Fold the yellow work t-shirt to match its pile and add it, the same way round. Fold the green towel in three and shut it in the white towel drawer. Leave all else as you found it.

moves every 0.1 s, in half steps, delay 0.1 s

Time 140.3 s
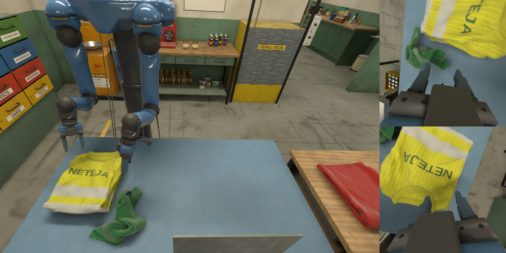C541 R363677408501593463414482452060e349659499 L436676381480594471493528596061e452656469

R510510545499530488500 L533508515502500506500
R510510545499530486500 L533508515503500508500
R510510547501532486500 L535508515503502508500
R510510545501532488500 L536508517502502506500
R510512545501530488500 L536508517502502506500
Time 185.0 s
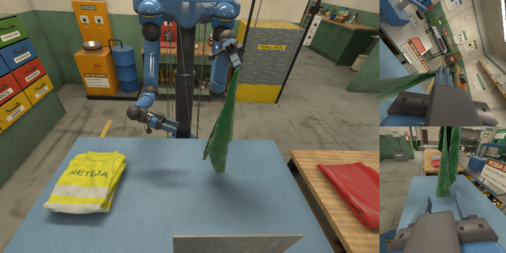C541 R494650424596523481486478403060e445651514 L551563411504517402443420483002e550630489

R509500493509492489500 L500498502498496528500
R509498491511492489500 L500498502498494528500
R509500493511490489500 L500500500498494528500
R509500493509490487500 L498500500498496528500
R509500493509490487500 L500500502498496528500
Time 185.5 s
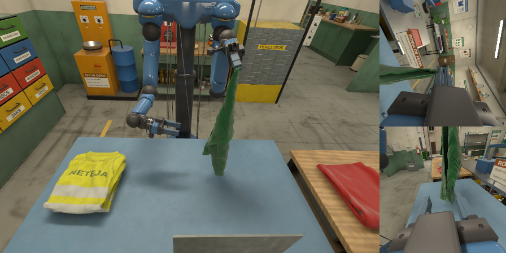C541 R497651421599513492494488401060e445647506 L551563411504517402467407482002e550630489

R509498493509490489500 L500498502500496528500
R511498491511490489500 L500498500500494528500
R511498493511490489500 L500498500498494528500
R509498493509492489500 L500498502498496526500
L500498502499498516500
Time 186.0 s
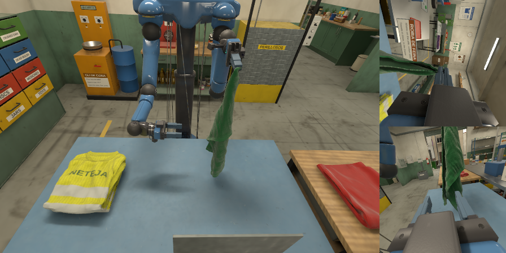C541 R500650419600502502502498400060e445641498 L551563411504517402494402482002e550630489

hold
R500500502500500500500
hold
hold
hold
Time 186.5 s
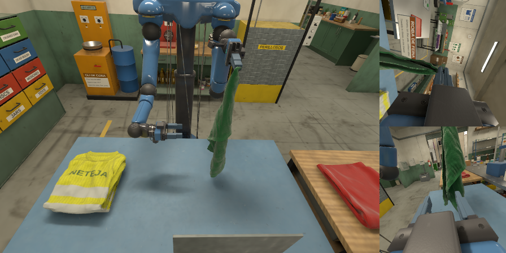C541 R500650419600500503503500400060e446640496 L551563411504518402499402482002e550630489

hold
R498500500
hold
hold
hold
